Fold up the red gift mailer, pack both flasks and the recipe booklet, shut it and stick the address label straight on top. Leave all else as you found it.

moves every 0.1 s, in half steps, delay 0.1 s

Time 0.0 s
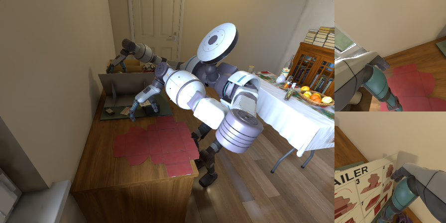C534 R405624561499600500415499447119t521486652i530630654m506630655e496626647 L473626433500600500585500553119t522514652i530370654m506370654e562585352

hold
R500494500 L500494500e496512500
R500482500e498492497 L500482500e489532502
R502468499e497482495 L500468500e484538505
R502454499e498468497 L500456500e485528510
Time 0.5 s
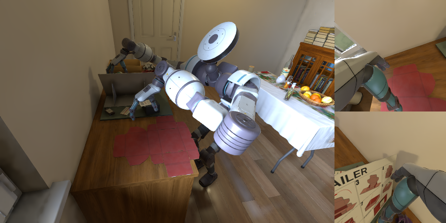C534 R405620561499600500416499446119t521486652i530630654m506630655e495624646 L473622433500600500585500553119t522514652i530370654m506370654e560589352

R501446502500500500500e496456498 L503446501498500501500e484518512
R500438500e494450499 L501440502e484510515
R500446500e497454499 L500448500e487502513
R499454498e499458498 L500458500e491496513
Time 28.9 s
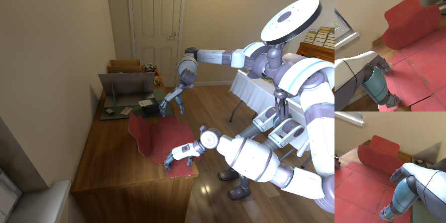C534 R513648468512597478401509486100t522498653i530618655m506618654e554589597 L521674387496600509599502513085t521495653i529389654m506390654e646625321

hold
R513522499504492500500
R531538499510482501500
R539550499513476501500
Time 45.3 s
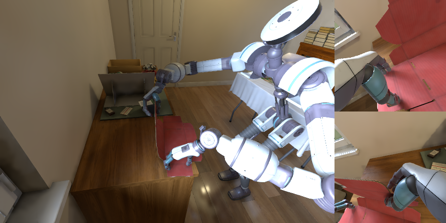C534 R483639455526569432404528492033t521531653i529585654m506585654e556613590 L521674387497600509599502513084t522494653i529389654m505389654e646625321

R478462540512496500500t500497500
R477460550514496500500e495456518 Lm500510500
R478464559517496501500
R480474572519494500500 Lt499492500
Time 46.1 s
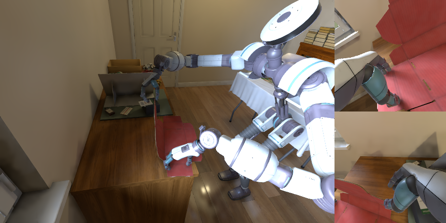C534 R481628482522585451402521493040t521528653i529589654m506589654e560600603 L521674387497600509599502514084t522494653i529389654m506390654e646625321

R601506528523500540500e559480569
R612506523524500544500e560486564 Lm500508501
R589508517520500535500 Lt497493501
R544506505
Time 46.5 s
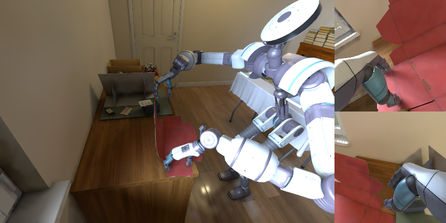C534 R501628488495593465400493495040t521528653i529589654m506589654e571597616 L521674387496600509599502514084t522493653i529389654m506390654e646625321

R506506498
hold
Lt497494500
Lt497494500m499507501
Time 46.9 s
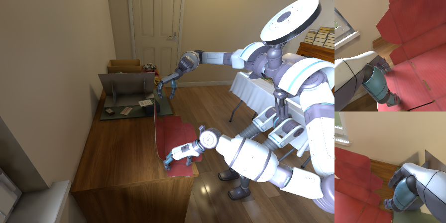C534 R502629489494594466400492494040t521528653i529589654m506589654e572597616 L521674387497600509599502514084t522494654i529389654m506390654e646625321

R498502497500500500500
R496502498
R496502498 Lm500507501
Lt497495499
Lm500506501
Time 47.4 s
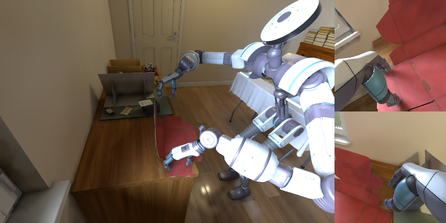C534 R502628489494594466401492494040t521528653i529589654m506589654e572597616 L521674387497600509599502514084t522494654i529389654m506390654e646625321

hold
R503506493503498501500 Lt496495500
R538528471515496512500 L503526498
R577552446527492523500 L503520498
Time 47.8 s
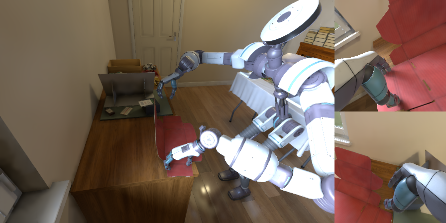C534 R505630487492595469401489493040t521528653i529589654m506589654e571598615 L521674387496600509599502514083t521493653i529389654m506390654e646625321

R598562430530492528500 L501518497504498495500m500505501
R596558431527494528500e453554430 L498518497504494495500t499498500
R589556436520496528500e456558424 L496520498502494496500
R582552438514498526500e461568420 L494520499501494494500t501500500
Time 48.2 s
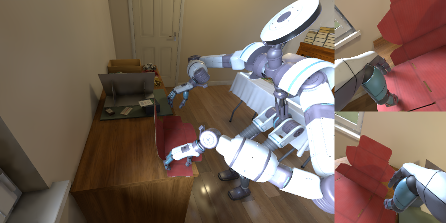C534 R523642475473595485405471485040t521528653i529589654m506589654e563609602 L520674387496599510599503516081t518492653i529389654m507392654e646626322

R576552440509502525500e468578416 L494518499501492494500t502500501m499501501
R571550440506502525500e475580412 L494518499501492494500t503500501m498500502
R569550441504502526500e481578410 L494518499502492496500t504500501m498498502
R566552444504502526500e487578409 L494520499502492496500m498496502
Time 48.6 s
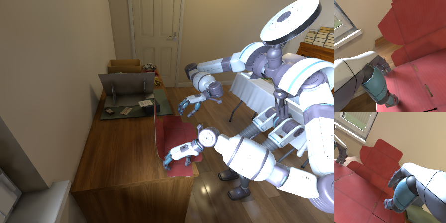C534 R538651464457589490412455484040t521528653i529589654m506589654e558625585 L519674387496599509598502521080t519494653i529389654m507396654e644627323

R549556454501502523500e500568426 L493520497502492496500t504500500m498494501
R531562466500502522500e508556452 L493520497502492496500t504500500m498492501
R511564481499502517500e513540475 L494526499t504499500m498490501
R502560489498500515500e514528489 L497530499t505499500m498489502
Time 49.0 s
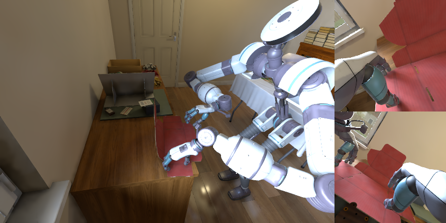C534 R545662457443581490420442486040t521528653i529589654m506589654e559636574 L518674387496599510597502525082t519496653i529389654m506396654e643628324

R497540495e511516498 Lm498487502
Re506506501 L499530498502498496500t505498501m498486502
R496502498500500500500 Lt506498501m498486502
R496502498 Lt506498501m498485502
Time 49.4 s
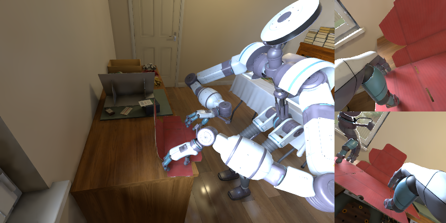C534 R545667456439579490422438486040t521528653i529589654m506589654e560638574 L518674387496600509597502525083t520495653i529389654m505394654e642628324

R496504498 Lm499484502
Lt507497500m499483502
Lm499483502
R494504499 Lm499483502
Lm499483502
R496504500
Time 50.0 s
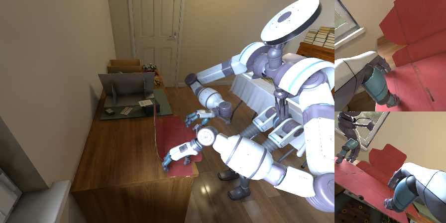C534 R545667456439579490422438486040t521528653i529589654m506589654e560638574 L518674387496600509597502525084t522495653i529389654m505391654e642628324

Lt505498501m499484502
Lm500484502
hold
Lt504498501
R495504496
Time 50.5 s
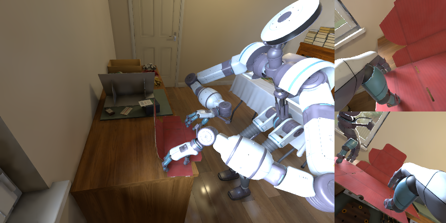C534 R545667457439579490422438486040t521528653i529589654m506589654e560638575 L518674386495600509597502526085t523494654i529389654m506388655e642628324

R508504479500504500500e511534472
R526504452499510503500e531580433 Lt503499500m500487501
R542508433500512504500e548610405
R544508427500514504500e562612396 Lm500488501
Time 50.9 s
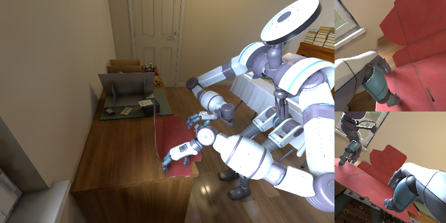C534 R550667449438578492423437490040t521528653i529589654m506589654e566651564 L518674386495600509597502526086t523494654i529389654m506387655e642628324

R534520434500512504500e571602414 Lt502499500
R519532440e578588436 Lm500489501
R504544447e581574460
R493546452e580564470
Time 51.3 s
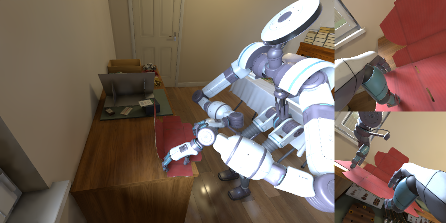C534 R556672437436577496423436494040t521528653i529589654m506589654e581670550 L518674386495600509597502526086t522495653i529389654m506387655e642628324

R479538464498500501500e567548483 Lt501499500m500490501
R463522476e550532492
R455502486500500496500e523514495 Lm500491501
R459488491501498490500
